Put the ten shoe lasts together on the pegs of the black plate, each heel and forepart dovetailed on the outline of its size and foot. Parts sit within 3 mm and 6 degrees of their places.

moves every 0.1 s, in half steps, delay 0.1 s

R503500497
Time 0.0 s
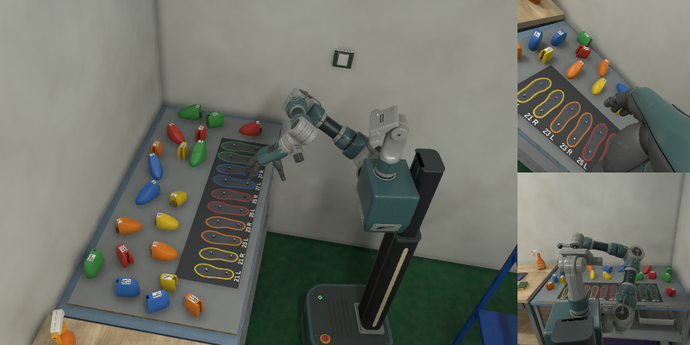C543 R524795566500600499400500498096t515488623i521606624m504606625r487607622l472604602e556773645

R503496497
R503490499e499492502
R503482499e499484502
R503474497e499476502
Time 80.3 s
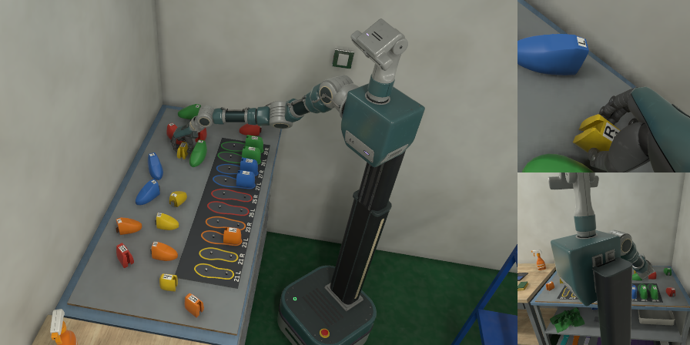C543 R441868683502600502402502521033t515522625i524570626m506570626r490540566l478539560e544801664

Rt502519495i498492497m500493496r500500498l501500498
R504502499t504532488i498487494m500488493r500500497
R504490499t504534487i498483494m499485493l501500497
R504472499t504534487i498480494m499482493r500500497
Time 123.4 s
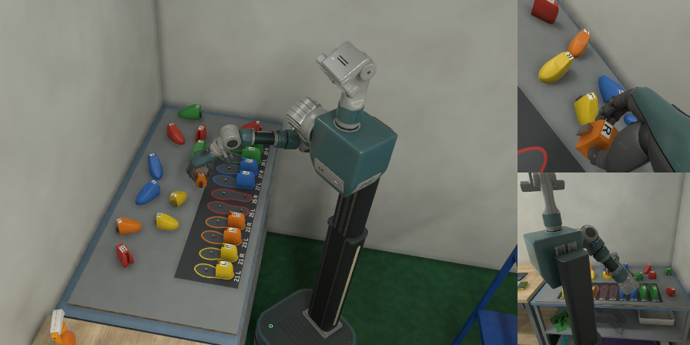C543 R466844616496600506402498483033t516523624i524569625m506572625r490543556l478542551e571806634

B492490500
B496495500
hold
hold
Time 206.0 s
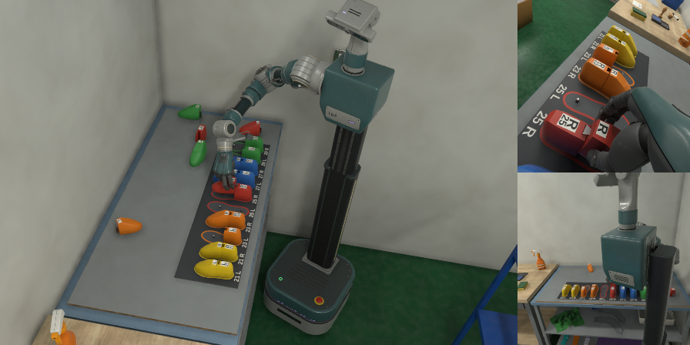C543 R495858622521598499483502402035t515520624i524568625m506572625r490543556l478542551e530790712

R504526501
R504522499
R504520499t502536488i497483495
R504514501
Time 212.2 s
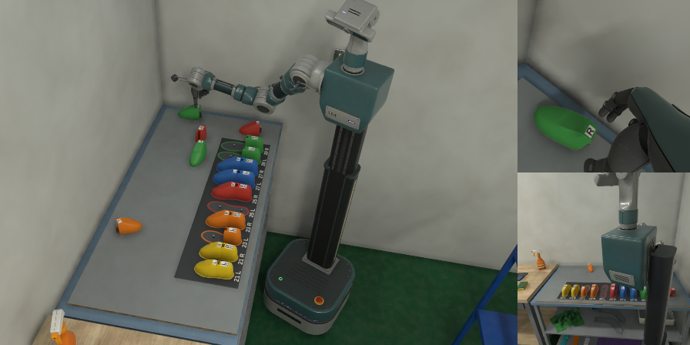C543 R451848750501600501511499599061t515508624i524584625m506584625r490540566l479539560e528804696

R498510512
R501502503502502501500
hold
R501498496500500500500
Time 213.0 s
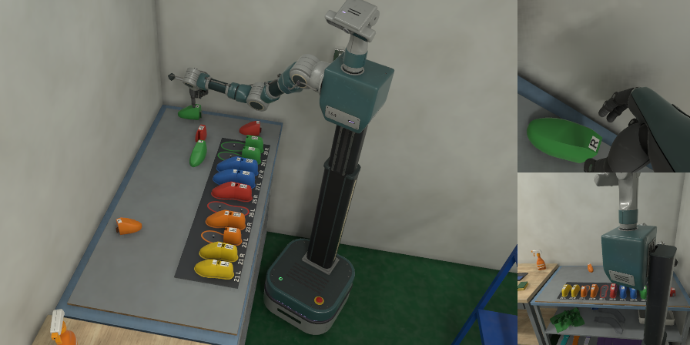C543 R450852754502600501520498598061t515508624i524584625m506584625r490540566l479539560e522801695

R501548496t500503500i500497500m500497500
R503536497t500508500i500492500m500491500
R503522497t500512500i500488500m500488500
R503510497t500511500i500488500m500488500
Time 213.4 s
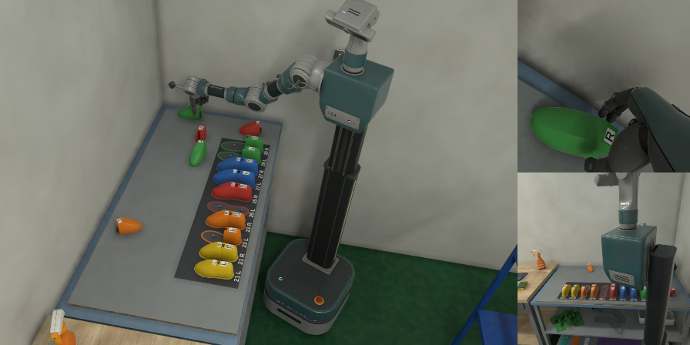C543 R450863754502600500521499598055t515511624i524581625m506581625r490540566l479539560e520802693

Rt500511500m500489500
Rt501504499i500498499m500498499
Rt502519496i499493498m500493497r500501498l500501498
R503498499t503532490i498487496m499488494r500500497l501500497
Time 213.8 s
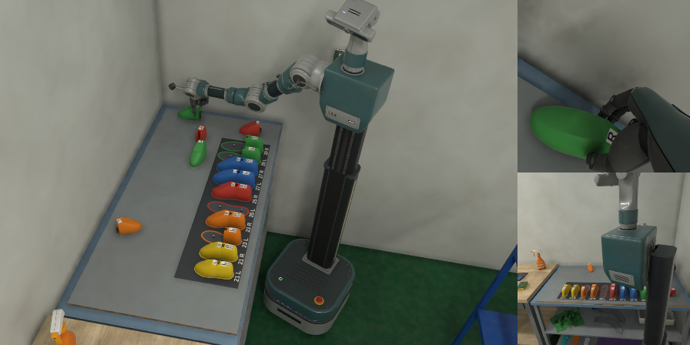C543 R450864754502600500521499598041t515517625i524573625m506572626r490540566l479539560e520802693

R503482499t503535489i498484496m499485494
R504460499t503536488i498481496m499482494r500500497l501501497
R503430499r500500497l501500498
R504408495l500500498
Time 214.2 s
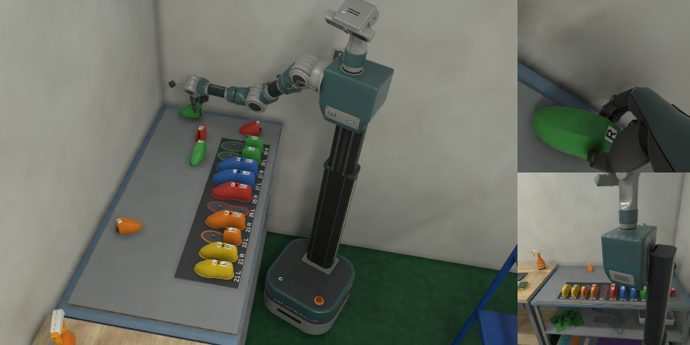C543 R450859754502600500521499598038t515520624i523573625m506572625r491540562l479540556e521802694

R516404480501494503500i499481495r500500497l500500498e525502518
R530418460501488503500e547518511
R546446438501484504500r499501497l500501498e563534497
R554472422500480506500e576542485
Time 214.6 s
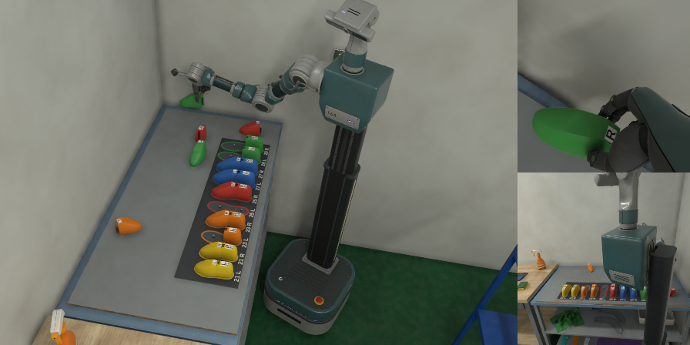C543 R454840748500600501515499599038t515520624i524573626m506572625r491540559l479540554e528804696

R558490417500478506500e582540479
R559496415500478506500t502535488r500501498l500501499e581534476
R559500415500478506500e582530474
R557502414499476508500e582526473
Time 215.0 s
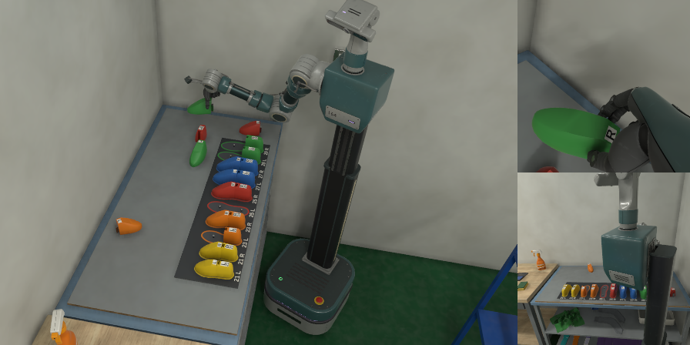C543 R466838731495600501500499600038t515520624i524573626m506572625r490541557l478541552e547813692

R557504414497476508500r500502499l500501499e583520471
R555508418498478506500e579514471
R544514437499484504500e562508476
R528518459499490504500e543504482
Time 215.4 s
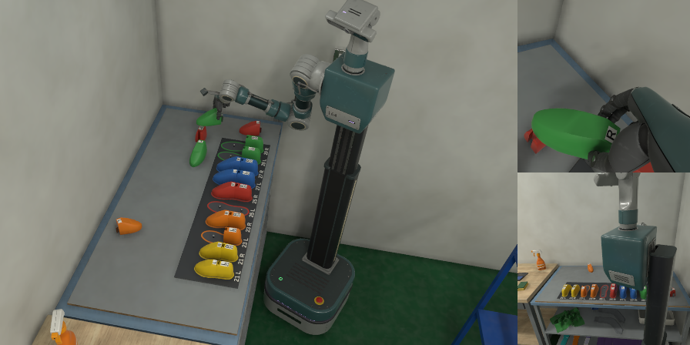C543 R478840713491600500483499598038t514520624i524573626m506572625r490543556l478542551e565817686

R512512479
R505504493499498502500
hold
hold
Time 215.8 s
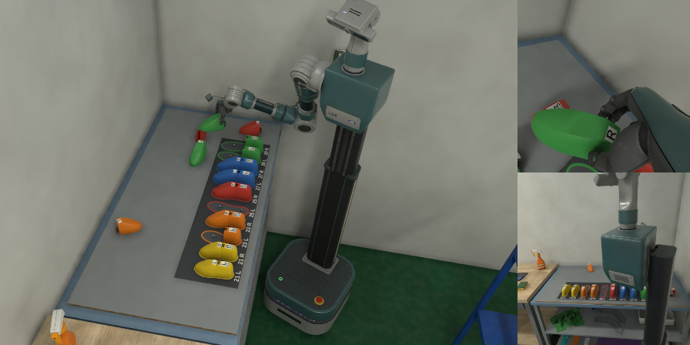C543 R480842709489599499479499598038t514520624i524573626m506572625r490543556l478542551e572818683

B501501499
B506505492
B517512479
B529519463
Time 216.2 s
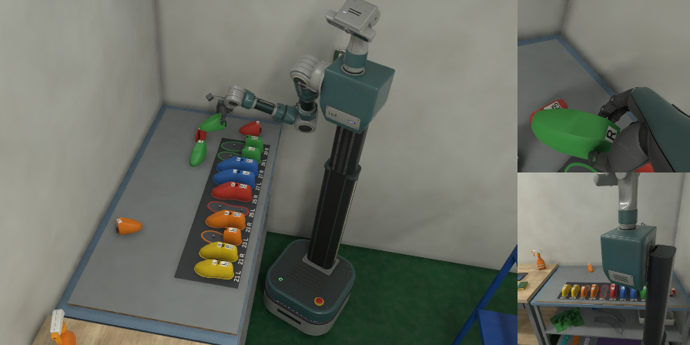C543 R482842710489599499481499598038t514520624i524573626m506572625r490543556l478542551e572818682

Rt504535489 B540526451
R500496489 B547530443
B550532438
B550532437
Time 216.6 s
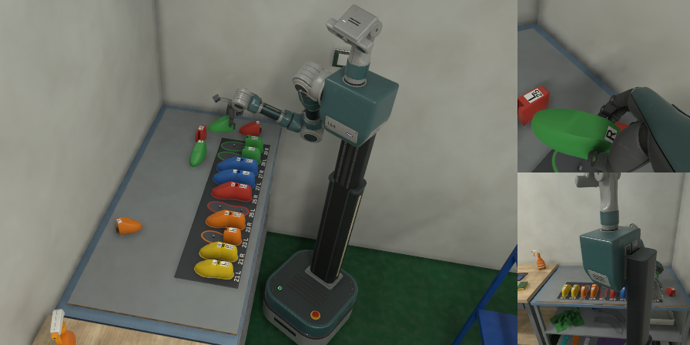C543 R493842705489599501496499600038t514520624i524573626m506572625r490543556l478542551e578818667

B546530441
B540526449
B531520460
B520513474
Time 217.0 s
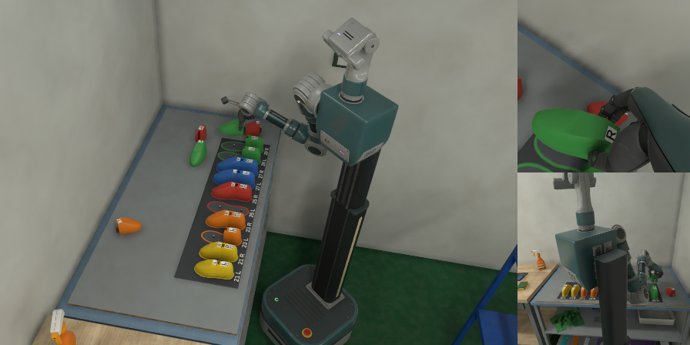C543 R505842700489599503513499599038t514520624i524573626m506572625r490543556l478542551e582818647

B508505489
hold
hold
hold
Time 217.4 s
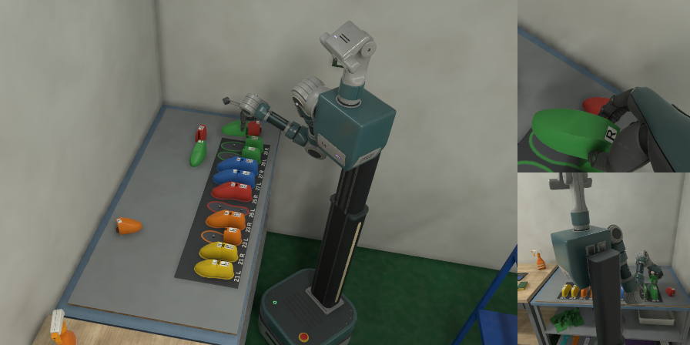C543 R507842700490599503516499599038t514520624i524573626m506572625r490543556l478542551e582818642

Rt505535488
hold
hold
hold
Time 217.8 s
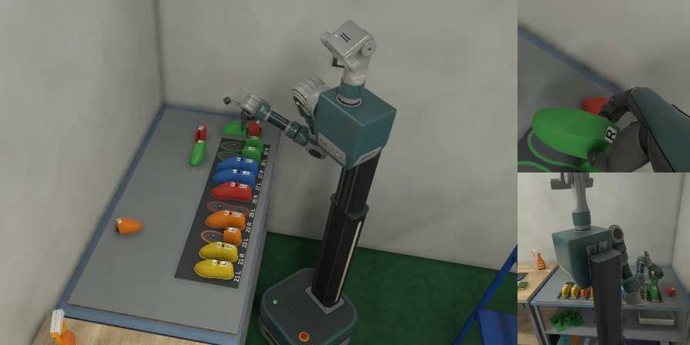C543 R507842699489599503516499599038t515520624i524573626m506572625r490543556l478542551e583818642

hold
R501506498502496501500
R499514496504494501500
R501516496
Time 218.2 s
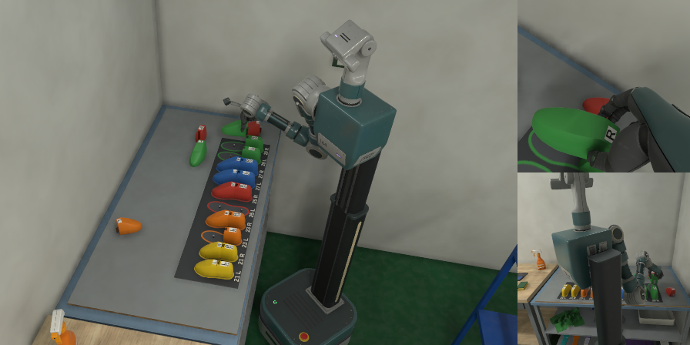C543 R507843699489599503514498599038t515520624i524573626m506572625r490543556l478542551e583818641

R501514496
R501514498
R499514497
hold
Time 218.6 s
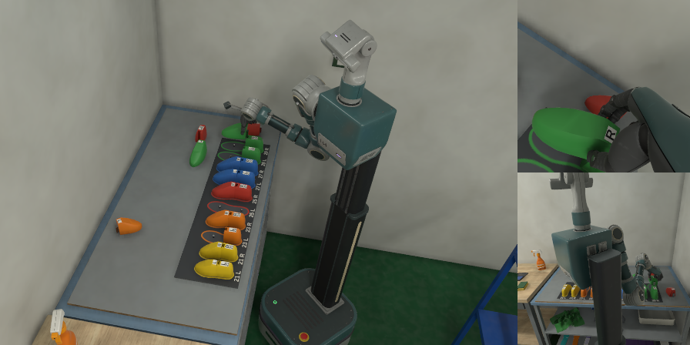C543 R507847699489599504514497599038t515520624i524573626m506572625r490543556l478542551e585818640

R501502498
R501500498
hold
R501502498
R501516498501498503500
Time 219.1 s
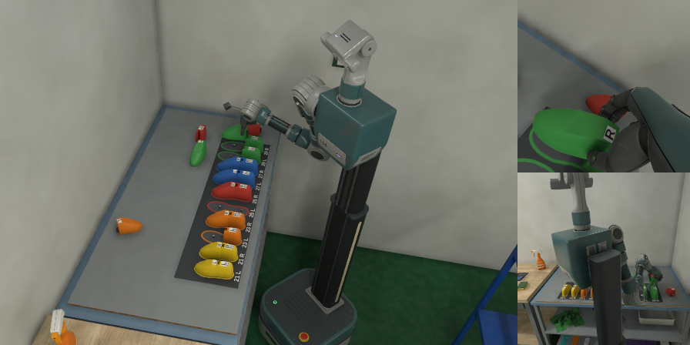C543 R507848699489599504514497599038t515520624i524573626m506572625r490543556l478542551e585818639

R503530497501498504500t502535488i498481494m500483494
R503538497
R501538496
R501536498
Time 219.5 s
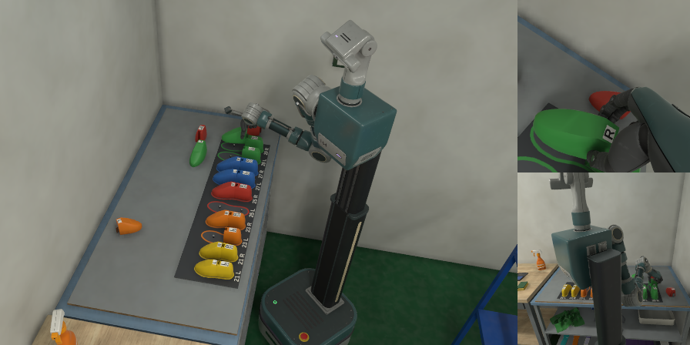C543 R507854700488599504513497599038t516519624i524573625m506572625r490543556l478542551e586818637

R501536498e505500498
R501530496
R501524496
R501520498e503498503
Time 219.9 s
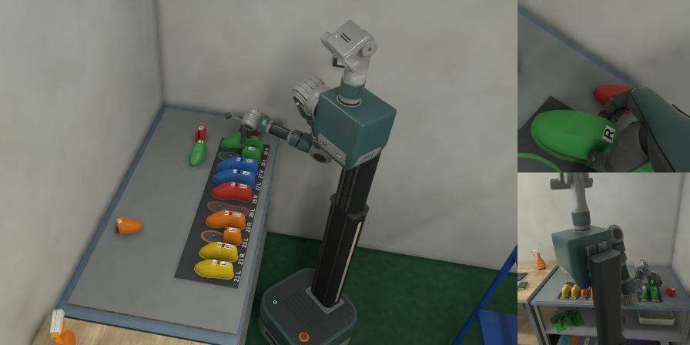C543 R507860700488599504513497599038t515519624i524572625m506572625r490543556l478542551e586819636

R501520498e507494511
hold
hold
hold
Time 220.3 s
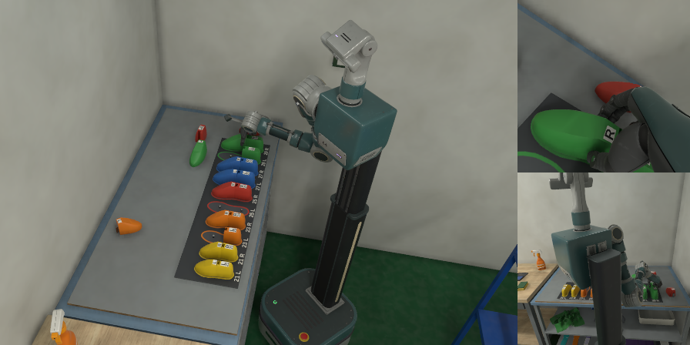C543 R508863700487599504513497599038t515519624i524572625m506572625r490543556l478542551e587818637

Rt501519496i499491498m500492498
Rt501500500i500500501m500499500
Rt500499500i500501500m500501500
R501498496500498500500t500499500i500501500m500501500
R499472496t500499500i500502500m500502500
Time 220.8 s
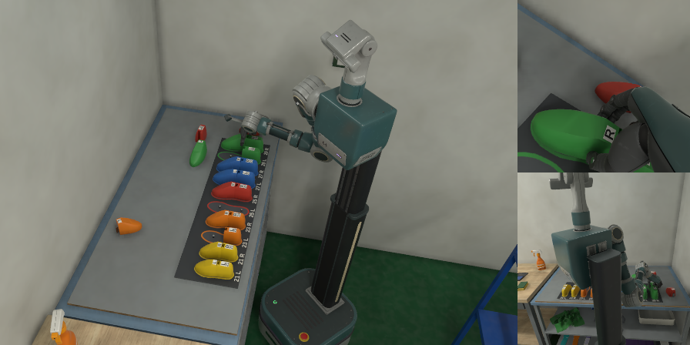C543 R508863700487599504513497599041t515517624i524574626m507573625r490543556l478542551e587818637

R497446497500496500500t500498500i500502500m500502500
R482436502500484500500t500495500i500506500m500506500r500498504l501498502
R468446507501472498500t500496500i500504500l500499503
R458464510499466496500t500498500r500498507l501498506
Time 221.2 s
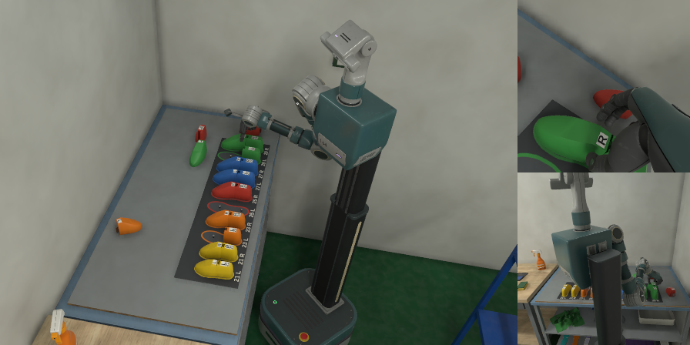C543 R506854700487599503507498600046t515515624i524577626m507576625r490543556l478542551e587817640

R456478510499464496500l500499504e490480558
R456486510501464496500t500501500e491478554
R459492508501464498500r500500502l500500502
R457494508501464498500r500500502
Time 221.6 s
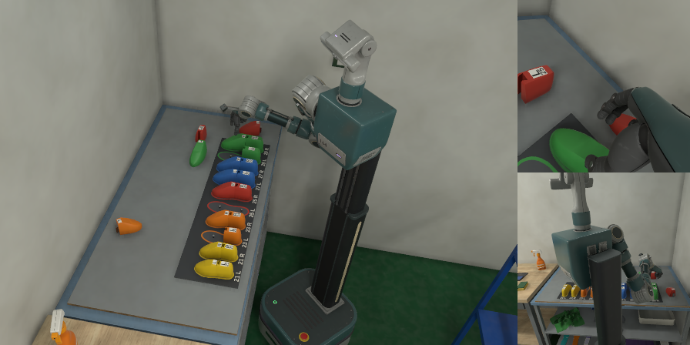C543 R496848703490600500481498598051t515513624i524579626m507580625r490541563l478540556e585813652

R459496508501464496500r500500502
R459498508501464496500r500500502l500500501
R457498508501464498500
R457498508501464498500
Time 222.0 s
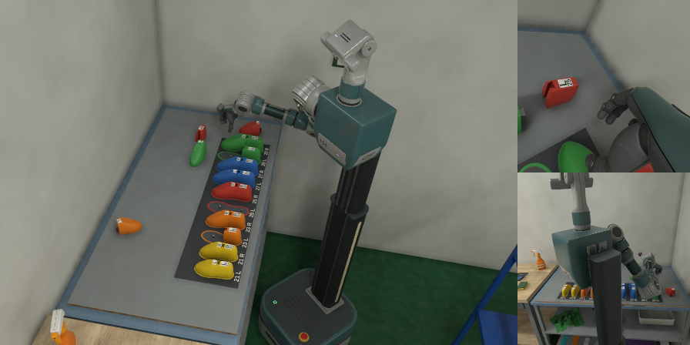C543 R487848705494600498455499589051t515514624i524579626m507580625r490541565l478540558e582808661

R459498508503464497500l501500501
R458498510503464497500
R458498510503464499500l501499501
R459500508503464499500
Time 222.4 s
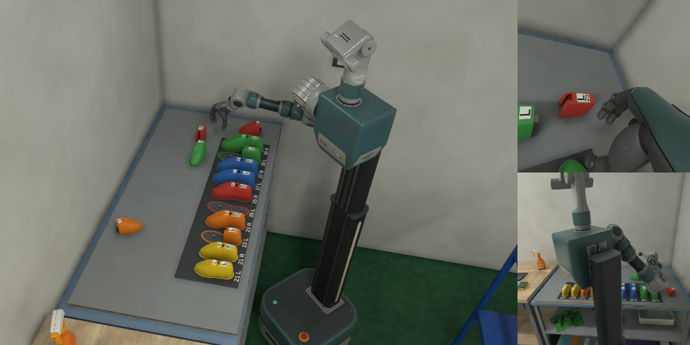C543 R478848708497600497432500573051t515514624i524579626m507580625r490541566l479540559e577802671

R459500508503464497500
R459502508503464497500
R459504508503464499500
R459506508503466499500
